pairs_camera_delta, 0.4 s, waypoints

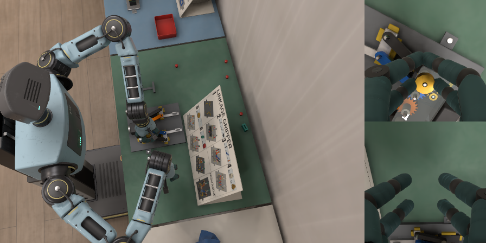R -69 221 1269, 2 39 92, -99 16 -4, 30, tips 18 -23 131, 19 23 131, -19 23 131, -19 -23 131. L -143 68 1382, 13 50 86, -80 57 -21, 0, tips 19 2 130, 19 -7 131, -19 -17 130, -19 17 131. Base. Camera 1371, -2 -37 -93

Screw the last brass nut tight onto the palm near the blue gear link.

R: position x=+0 y=+0 z=+0 grip=-1 thumb thumb_x=+0 thumb_y=+0 thumb_z=+0 index index_x=+0 index_y=+0 index_z=+1 middle middle_x=+0 middle_y=+0 middle_z=+0 ring ring_x=+0 ring_y=+0 ring_z=+0 | L: position x=-3 y=+1 z=-1 rotation rx=+0.3 ry=+5.6 rz=+14.5 thumb thumb_x=+0 thumb_y=-21 thumb_z=-14 index index_x=+0 index_y=+32 index_z=-24 middle middle_x=+0 middle_y=+34 middle_z=-19 ring ring_x=+0 ring_y=-33 ring_z=-20 | base forward=+0 left=+0 turn_left=+0.0
